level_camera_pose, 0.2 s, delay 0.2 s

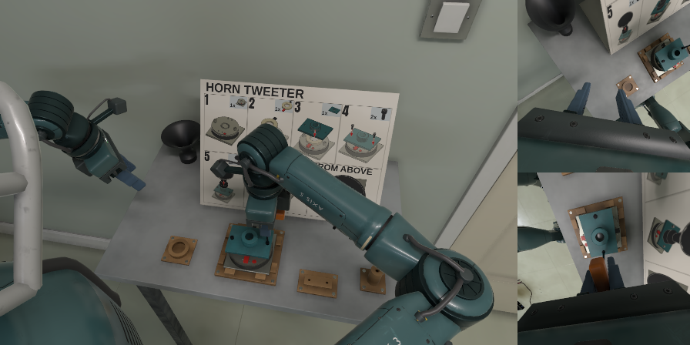R -11 588 389, 0 100 0, 18 0 98, 15. L -280 536 483, 31 93 20, 55 0 -84, 47. Base. Camera 709, -3 74 67, 100 5 0
R497647347500600500518500598015 L430634371531593520555500416047 B500500500

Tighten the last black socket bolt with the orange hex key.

R497648348500600500564500577000
